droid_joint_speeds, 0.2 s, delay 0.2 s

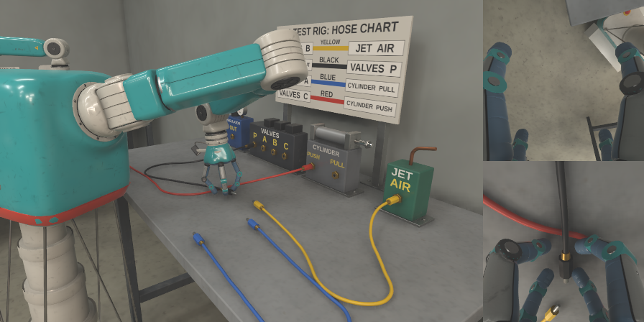R joints 94 89 -107 141 82 -72 126, 294 -356 16, -2 -15 -99, 55 -82 11, 36, tips 0 -26 123, 25 0 123, 0 23 123, -25 0 123. L joints 104 90 -87 123 -69 86 -37, 368 328 171, 0 0 -100, 0 -100 0, 126, tips 0 73 123, 73 0 123, 0 -73 123, -73 0 123. Torso joints 382. Base. Camera -478 -793 385, 85 42 -31, 44 -90 -1

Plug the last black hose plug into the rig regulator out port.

[-0.01, 0.00, 0.00, 0.00, -0.02, 0.01, 0.01, 0.83, 0.000, 0.005, -0.001, -0.014, 0.000, -0.001, 0.000, -0.014, 0.001, 0.014, 0.000, 0.000, 0.00, 0.00, 0.00, 0.00, 0.00, 0.00, 0.00, 0.00, 0.000, 0.000, 0.000, 0.000, 0.000, 0.000, 0.000, 0.000, 0.000, 0.000, 0.000, 0.000, 0.000, 0.000, 0.000, 0.00]
